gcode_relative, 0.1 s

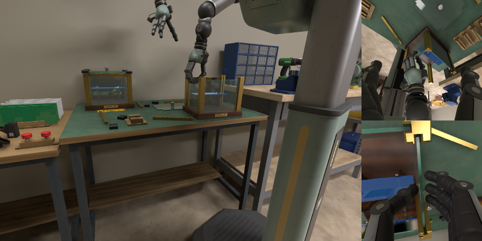R 415 11 960, 6 12 -99, 32 94 14, 10, tips 0 -14 144, 23 13 147, 0 13 146, -23 12 147. L 579 52 1171, -27 -13 -95, 36 -93 2, 126, tips 0 76 145, 23 -102 129, 0 -74 147, -23 -101 131. Base. Camera -238 667 1027, 72 -63 -29, -65 -76 3

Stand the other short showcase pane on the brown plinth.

T1 G91 G1 X2.8 Y-4.7 Z13.4 A-0.3 B-0.2 C1.5 S19.4
T1 M100 (thumb) 0.0 0.5 1.0
